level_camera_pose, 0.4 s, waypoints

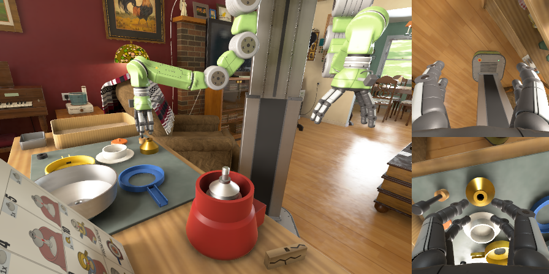R -255 285 849, 1 100 0, 48 -1 -88, 40, tips 18 -28 146, 18 28 146, -18 28 146, -18 -28 147. L 416 150 607, 0 100 0, -99 0 13, 126, tips 18 74 147, 18 -74 147, -18 -74 147, -18 74 147. Base. Camera 395, 1 34 94, 100 -4 0
R436571462501600500548499412040t500500500i500500500m500500500r500500500 L604538402500600500401500513126t500500500i500500500m500500500r500500500 B500500500

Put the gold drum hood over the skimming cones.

R436576462500600500548500412040t500501500i500499500m500499500r500501500
